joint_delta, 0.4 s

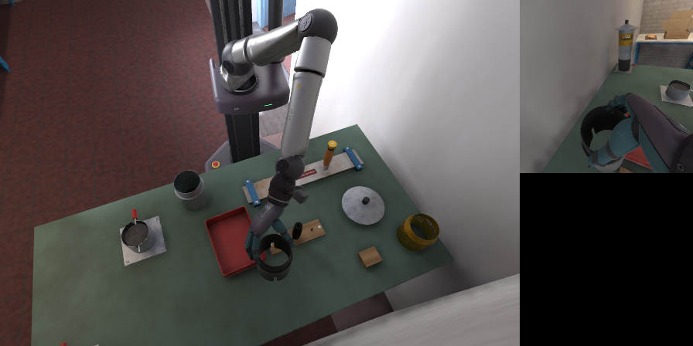R joints -42 53 -50 94 -15 10 123, 705 -4 196, 62 16 -77, 25 -97 0, 88, tips 15 -8 124, 21 94 125, 4 96 125, -12 98 122, -28 87 110. Torso joints 675. Base. Camera 926 -69 987, -51 8 -86, 18 98 -2

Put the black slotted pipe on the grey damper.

R643397543611433351390485t500534503i499477500m500487500r501494501l501500500
